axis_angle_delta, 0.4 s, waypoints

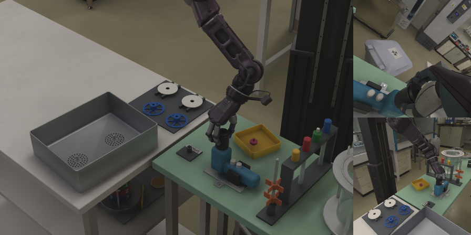R 456 -228 123, 0 1 -100, 79 -61 0, 29, tips 13 18 104, 20 59 105, 4 60 105, -8 35 48, -18 34 44. Base. Camera 1679 62 1164, -75 -26 -61, -32 95 -1

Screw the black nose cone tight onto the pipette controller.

position: 0.0 -0.2 0.0; rotation: 0.00 0.00 -1.00 37.5; gripper: 1.4; thumb: 0.1 1.5 -0.3; index: -0.1 -0.8 -0.2; middle: 0.1 -0.5 -0.1; ring: 0.0 0.0 0.0; little: 0.0 0.1 -0.1
base: 0.0 0.0 0.0
